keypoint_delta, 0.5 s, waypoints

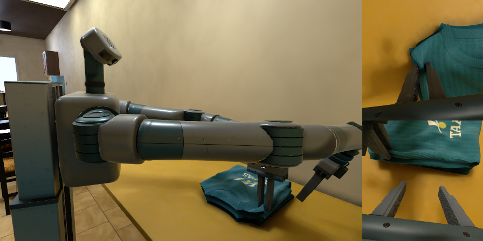R 464 376 652, -26 92 30, 75 0 66, 72. L 320 428 650, 4 100 -4, -66 5 75, 17. Base. Camera 1293, 1 18 98, 100 -3 0

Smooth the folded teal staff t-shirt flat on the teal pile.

R500500500 L500500500502499496496499504 B500500500
